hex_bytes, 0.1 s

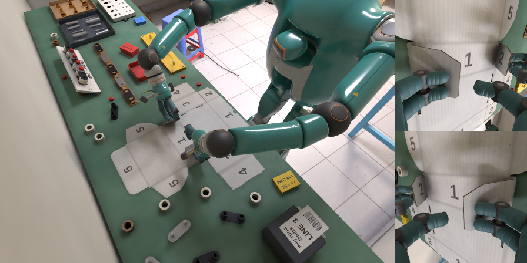R -94 692 537, 33 80 -51, -45 60 66, 31, tips 0 -24 129, 12 24 132, -12 23 131. L -24 692 435, -34 80 50, -44 -61 66, 30, tips 0 24 129, 12 -23 131, -12 -23 132. Base. Camera 751, 0 82 57, 100 1 0

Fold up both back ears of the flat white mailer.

80681084486480A7F7C108008008008008008008008008007F77F284879B7F27F8C12800800800800800800800800800800800800
